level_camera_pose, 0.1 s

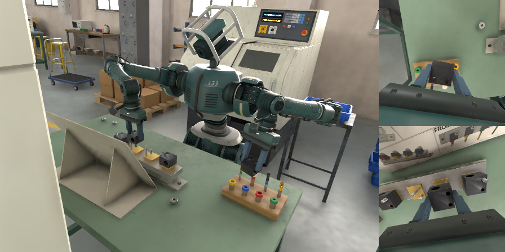R -202 493 972, 6 100 2, -82 4 58, 50. L 232 448 724, -18 97 -13, -61 -1 79, 50. Base. Camera 631, 2 41 91, 100 -6 0
R450623493506600502418504558050 L558612431482597487439499579050 B500500500

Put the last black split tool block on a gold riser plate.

R450625493503600501418502558038 L558612431482597487439499579038
